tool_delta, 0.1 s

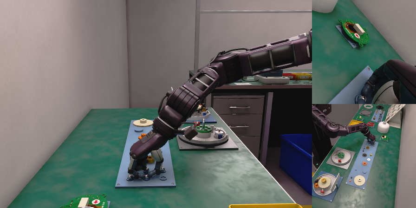R -28 324 556, 1 100 0, -97 1 -24, 2, tips 15 27 90, 15 47 91, 5 37 60, -8 34 53, -18 33 48. Base. Camera 332, 0 24 97, 100 1 0

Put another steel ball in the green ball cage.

R500500500500500500498t501505498i501496499m500500498r500500498l501500498 B500500500
